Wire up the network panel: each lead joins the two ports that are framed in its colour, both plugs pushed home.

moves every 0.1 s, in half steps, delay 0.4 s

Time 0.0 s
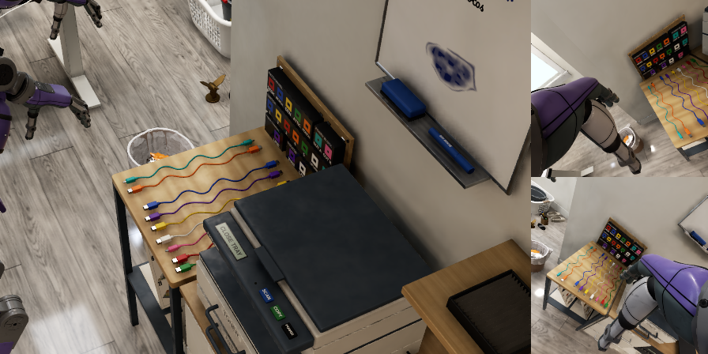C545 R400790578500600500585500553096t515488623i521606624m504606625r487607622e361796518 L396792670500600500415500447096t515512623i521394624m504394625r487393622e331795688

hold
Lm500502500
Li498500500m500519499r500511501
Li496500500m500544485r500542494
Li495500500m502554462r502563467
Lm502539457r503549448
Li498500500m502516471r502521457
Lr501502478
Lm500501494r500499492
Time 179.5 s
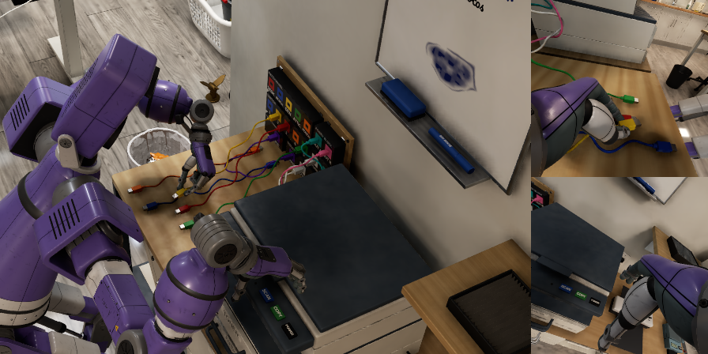C545 R513801481500600500593500538096t515488623i521606624m504606625r487607622e460816453 L463902642443573461431483570002t517466624i516442625m507456565r490459557e404848684

L547460525542460528500e546458493
L541466521542458523500e540458494
L538468520543458520500
L535470520542456516500
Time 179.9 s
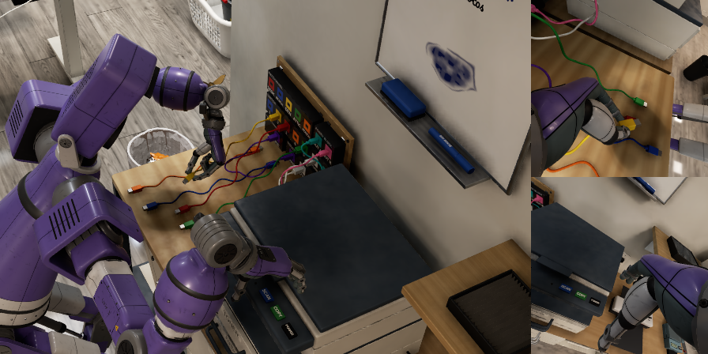C545 R513801481500600500593500538096t515488623i521606624m504606625r487607622e460816453 L470891646431563464429447546002t517466624i516442625m507455563r490457556e414841683

L535470520541454510500
L533470519541452505500
L533468519542452502500
L530468518540452499500
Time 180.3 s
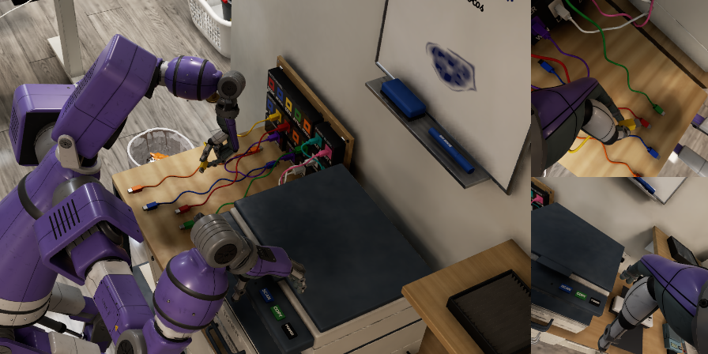C545 R513801481500600500593500538096t515488623i521606624m504606625r487607622e459816452 L480882651431561462434425500002t517466624i516442625m507455563r490457555e424831681

L529470516537450494500
L529470516537450489500
L527470517536450487500e509472495
L526470515534450484500e509470495
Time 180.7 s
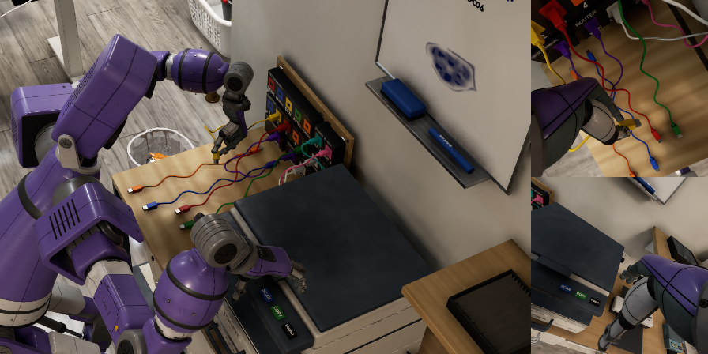C545 R513801481500600500593500538096t515488623i521606624m504606625r487607622e459816452 L486877655440569459443428461002t517466624i516442625m507455563r490457555e427827680

L526470515534450479500
L527472513532452476500
L528470514533452473500
L527472513530452471500
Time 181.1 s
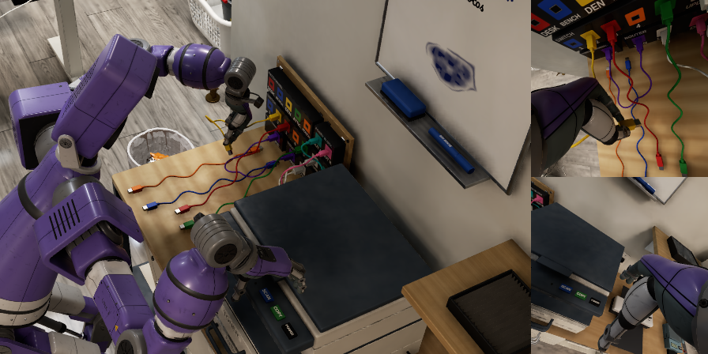C545 R513801481500600500593500538096t515488623i521606624m504606625r487607622e460816453 L493871658460583461460446426002t517466624i516442625m507455563r490457555e430821679

L528470514530452466500e510480493
L528472514528454463500e511472492
L530470514528456463500e512478489
L530470514525458462500e518490486
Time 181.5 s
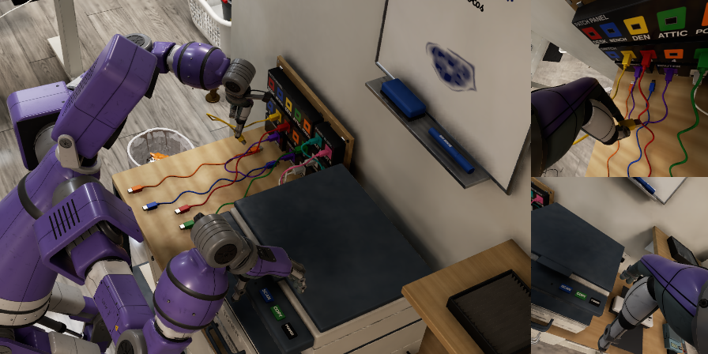C545 R513801481500600500593500538096t515488623i521606624m504606625r487607622e460816453 L501864663490596476486474404002t517466624i516442625m507455563r490457555e432817678

L534468516522460456500e518492486
L534478518521462455500
L537478519521464455500
L541490517516470462500
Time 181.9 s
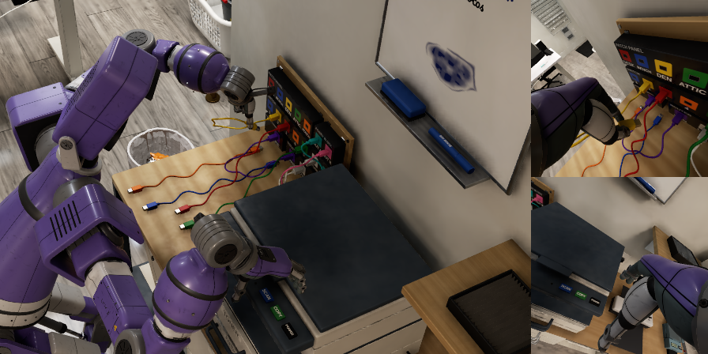C545 R513801481500600500593500538096t515488623i521606624m504606625r487607622e459816452 L507859666517598494511492401002t517466624i516442625m507455563r490457555e434813676

L542502519511480474500
L532508517508488485500
L516506509
L504502503
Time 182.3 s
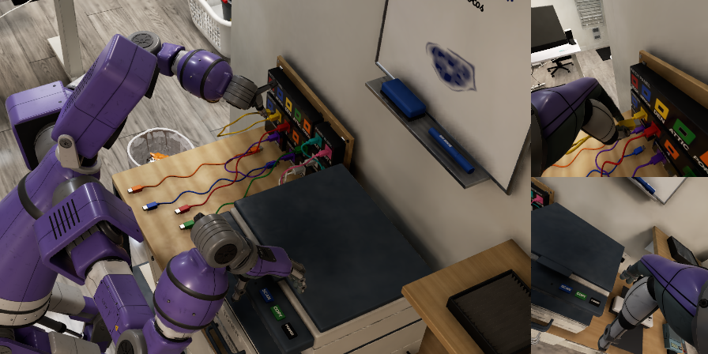C545 R513801481500600500593500538096t515488623i521606624m504606625r487607622e460816453 L515853670545587518537500407002t517466624i516442625m507455563r490457555e438813673

hold
hold
hold
L507500501
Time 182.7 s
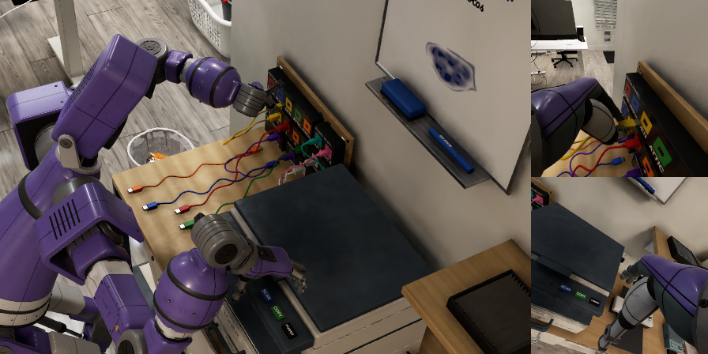C545 R513801481500600500593500538096t515488623i521606624m504606625r487607622e460816453 L522854674554580528547500412002t517466624i516442625m507455563r490457555e442815670

L513500502
L514500501
L511500503
L509500504
L507500505
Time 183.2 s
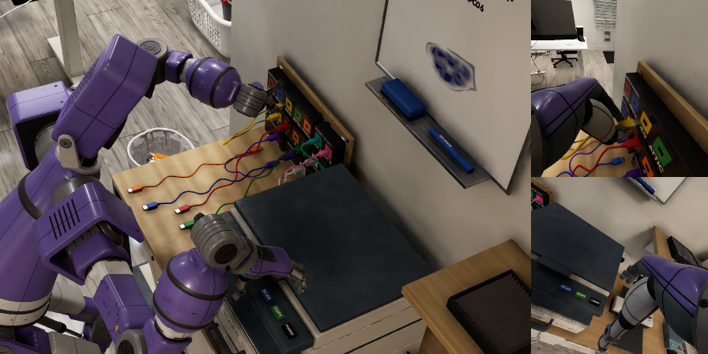C545 R513801481500600500593500538096t515488623i521606624m504606625r487607622e460816453 L523854674554580528546500411002t517466624i516442625m507455563r490457555e442815669

L506500503
hold
hold
hold
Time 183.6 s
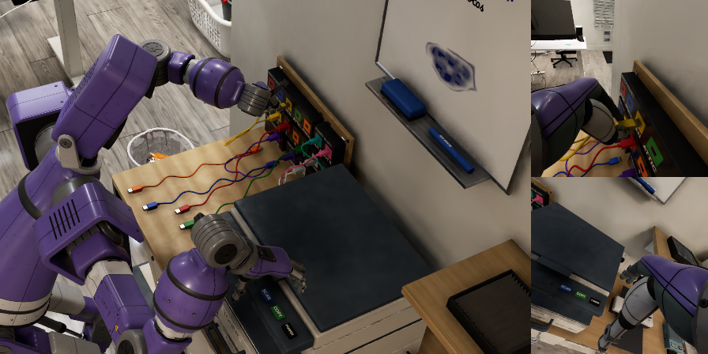C545 R513801481500600500593500538096t515488623i521606624m504606625r487607622e460816453 L525854675554580528546500411002t516466624i516441625m507455563r490457555e443816668

L507502501499496498500t503466484i506531484
L510502502499490498500t504464482i507533482
L512502501500488500500
L512500501500490500500
L514500501500490500500
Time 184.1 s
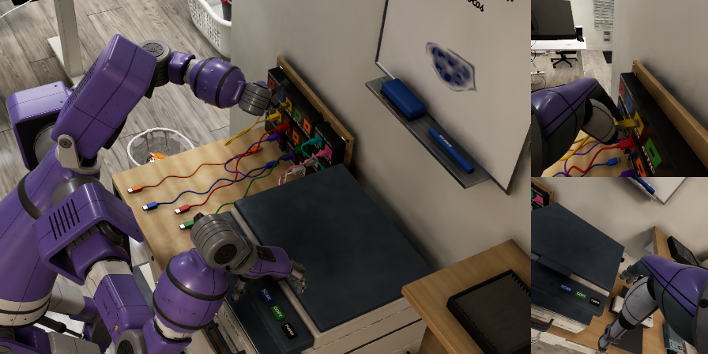C545 R513801481500600500593500538096t515488623i521606624m504606625r487607622e460816453 L525854675554580528546500411002t516466624i516441625m507455563r490457555e444816668

L515502503500490500500
L517502502500490500500e517492477
L518502504499492498500e515492481
L519502506e511498487
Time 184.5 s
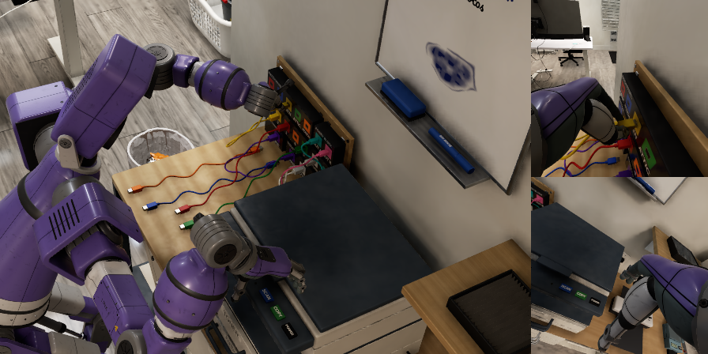C545 R513801480500600500593500538096t515488623i521606624m504606625r487607622e460816453 L527853675551580532553500415002t515465624i516441625m507455563r490457555e447816664

L518504508t508466484
Lt506466483
hold
L513502502
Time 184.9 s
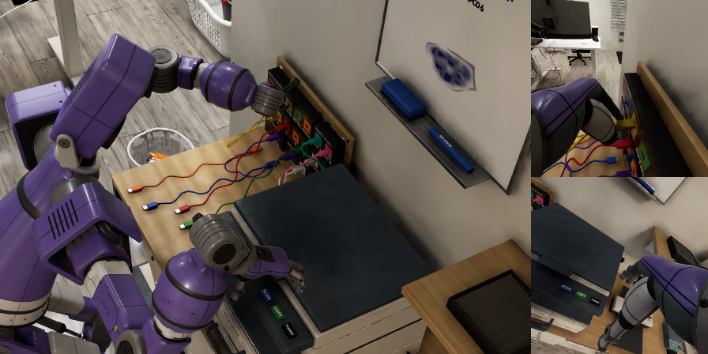C545 R513801480500600500593500538096t515488623i521606624m504606625r487607622e460816453 L528853675549580535559499419001t513463623i515440625m507455563r490457555e450815661

hold
L510502502502504499500
L502502504502518499500t509467484
L494502506500530500500t506475489i505528487
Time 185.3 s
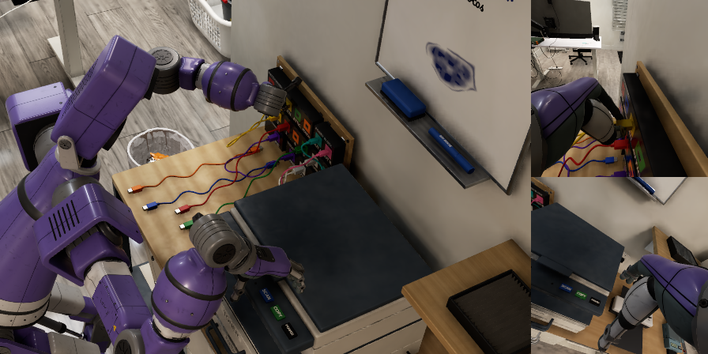C545 R513801480500600500593500538096t515488623i521606624m504606625r487607622e459816452 L529853676549580535559499419001t511462623i515439626m507455563r490457555e450815661

L493502504500524500500t501491497i502510497
L496500502500512500500t498499499i500499500
Lt497500499i499498500
Lt497500499i499498500
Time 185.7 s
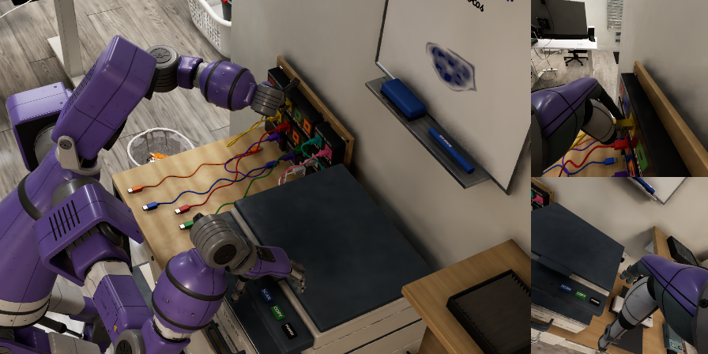C545 R513801480500600500593500538096t515488623i521606624m504606625r487607622e459816452 L528854676551580532553500415001t513463623i515439626m507455563r490457555e449815662

Lt498501500i499498500
Lt500506500i500495500m500500502r500501502
Lt502507501i500496500r500501505
Lt503506501i500499500m499501507r500501505
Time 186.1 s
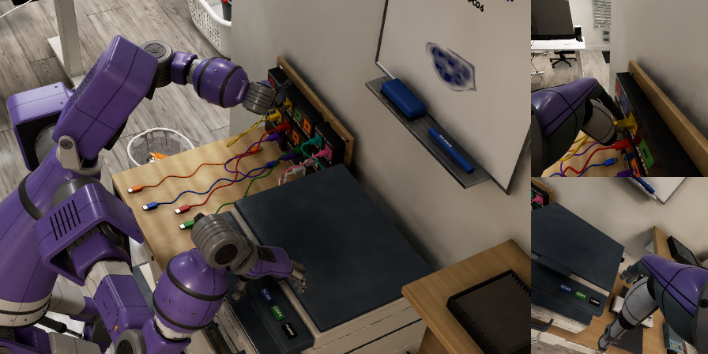C545 R513801481500600500593500538096t515488623i521606624m504606625r487607622e459816452 L528854676554580528546500411005t512466624i515437626m507455563r490457555e445815667

Lt503502501m499500506r500501505
Lr500501505
Lm500499503r500501504
Lr500501503
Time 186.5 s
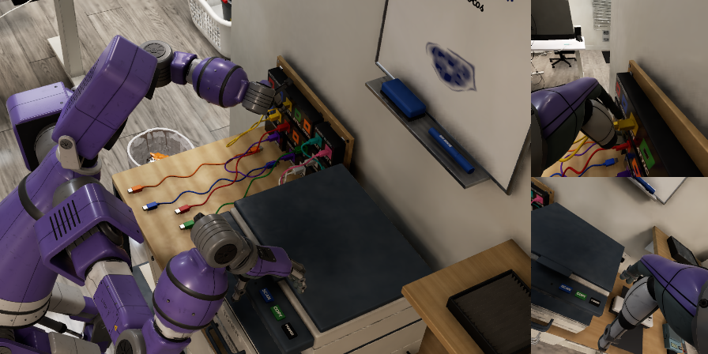C545 R513801481500600500593500538096t515488623i521606624m504606625r487607622e459816452 L527854676554580528546500411013t513472624i515432626m507456566r490458560e445815667

Lm500500502
Lm500500502
L498498501t500502500i500499500
L489484497497506506500m500501501
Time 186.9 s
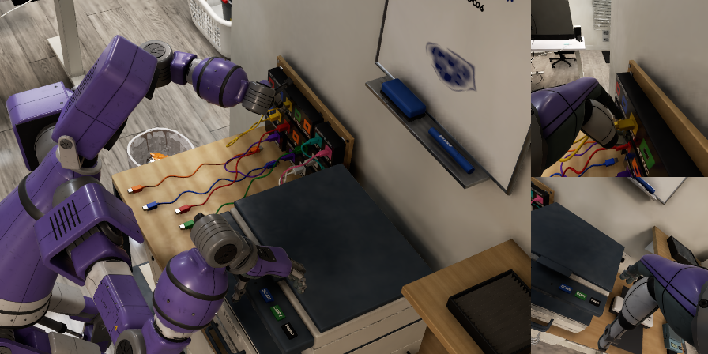C545 R513801481500600500593500538096t515488623i521606624m504606625r487607622e459816452 L527854676554580528546500411013t515473625i515433626m506455572r490460566e445815667

L477470494493516513500m500501501
L469466496487530523500
L462476500484542534500
L466488504481546537500e458474532
L470498507481548537500
L477504508482548534500
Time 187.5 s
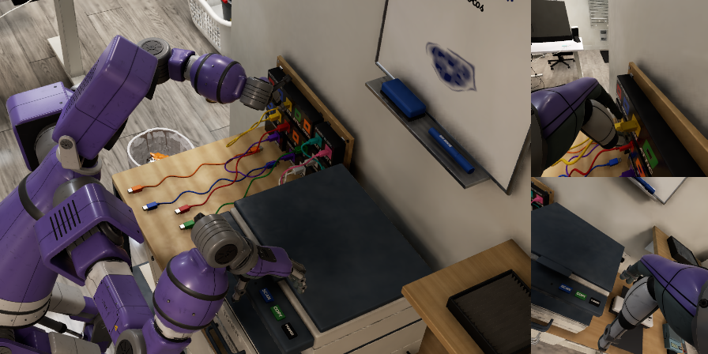C545 R513801481500600500593500538096t515488623i521606624m504606625r487607622e459816452 L525851675552582523542499409015t515474625i515432626m506456574r490460566e442813669

L479512511481552533500
L482516514481554528500
L483520516481556524500
L484524517482556521500
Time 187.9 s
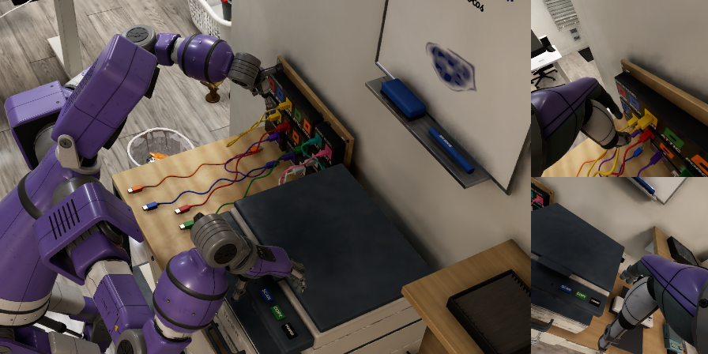C545 R513801481500600500593500538096t515488623i521606624m504606625r487607622e460816453 L518848675533594499512494401015t515475625i515432626m506456574r490460566e434808675

L485530519483558518500
L486534521483560516500e482514509
L484538522483560511500
L484538522484560504500
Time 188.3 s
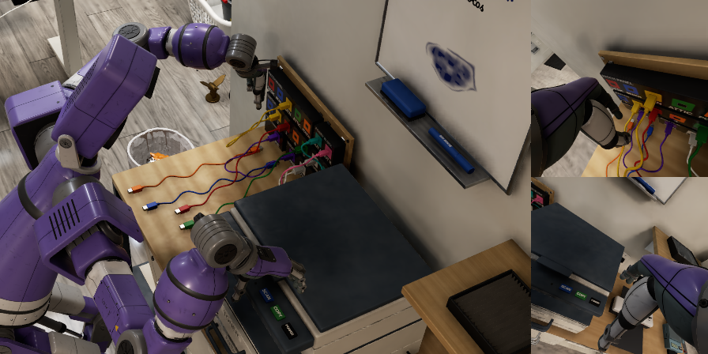C545 R513801481500600500593500538096t515488623i521606624m504606625r487607622e460816453 L513851676508597477477480405015t515475625i515432626m506456574r490460566e429810679

L486540521484560500500
L488538520486562499500
L490534519486560496500
L489532517488560490500
